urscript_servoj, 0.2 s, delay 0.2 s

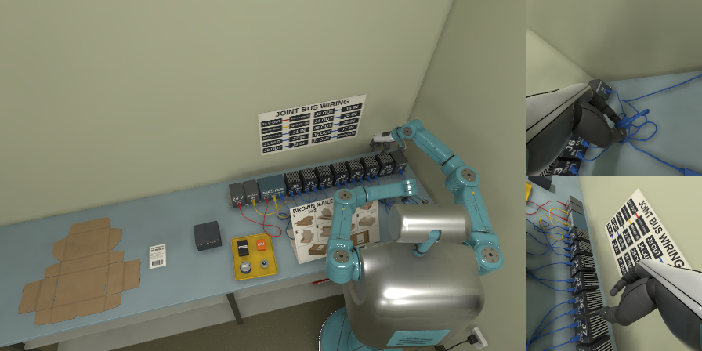R joints 105 11 -84 46 99 -65 -21, 651 -49 326, 7 -5 -100, 59 81 0, 14, tips 15 26 124, 15 67 125, 7 44 74. L joints 84 -9 -86 76 47 -73 60, 484 -168 170, 0 0 -100, -88 47 0, 2, tips 15 -33 124, 16 -56 125, 6 -44 64. Torso joints 352. Base. Camera -415 461 1492, 63 3 -78, -2 -100 -5
servoj([1.8244, 0.1895, -1.4638, 0.7985, 1.7324, -1.1421, -0.3700]) # right
rq_move(217) # right
set_thumb([0.015, 0.026, 0.124]) # right
set_index([0.015, 0.067, 0.125]) # right
set_middle([0.007, 0.044, 0.074]) # right
servoj([1.4740, -0.1525, -1.5047, 1.3246, 0.8132, -1.2701, 1.0477]) # left
rq_move(249) # left
set_thumb([0.015, -0.033, 0.124]) # left
set_index([0.016, -0.056, 0.125]) # left
set_middle([0.006, -0.044, 0.064]) # left
set_torso([0.352])
set_base([0.000, 0.000, 0.0000])

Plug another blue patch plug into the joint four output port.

servoj([1.8256, 0.1853, -1.4650, 0.7951, 1.7316, -1.1436, -0.3688]) # right
rq_move(216) # right
set_thumb([0.016, 0.026, 0.125]) # right
set_index([0.015, 0.068, 0.125]) # right
set_middle([0.006, 0.044, 0.074]) # right
servoj([1.4735, -0.1470, -1.5038, 1.3324, 0.8126, -1.2696, 1.0496]) # left
rq_move(255) # left
set_thumb([0.017, -0.050, 0.117]) # left
set_index([0.019, -0.039, 0.118]) # left
set_middle([0.006, -0.044, 0.063]) # left
set_base([-0.001, 0.011, -0.0291])
